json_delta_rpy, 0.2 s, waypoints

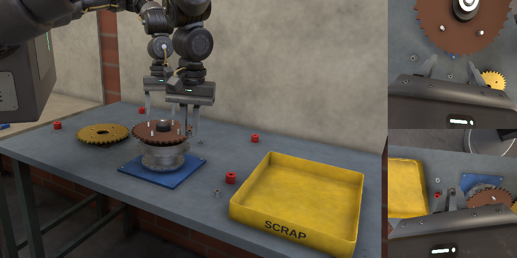R 451 -105 187, 0 0 -100, -88 47 0, 16. L 436 174 141, -3 -20 -98, -99 14 0, 70. Base. Camera 246 -795 471, 28 89 -36, 96 -29 3

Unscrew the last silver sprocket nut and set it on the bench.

{"right": {"position": {"x": 17.6, "y": -34.5, "z": -30.6}, "rotation": {"roll": -0.5, "pitch": -0.2, "yaw": -25.8}, "grip": 0.00}, "left": {"position": {"x": 0.3, "y": 0.5, "z": -12.2}, "rotation": {"roll": -0.2, "pitch": -0.3, "yaw": 0.1}}, "base": {"forward": 0.1, "left": 0.0, "turn_left": 0.0}}
